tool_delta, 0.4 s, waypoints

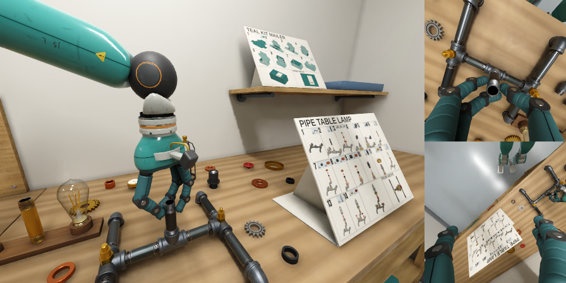R 293 -168 196, 0 100 0, -97 0 25, 126, tips 0 -75 146, 12 74 147, -12 74 147. L -87 201 268, 1 100 2, -67 2 -74, 6, tips 0 16 144, 12 -20 147, -12 4 139. Base. Head 14 15. Camera 311, 0 25 97, 100 0 0

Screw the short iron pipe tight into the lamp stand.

R500499500 L503499499500500500530t500509500i500496499m500460508 B500500500
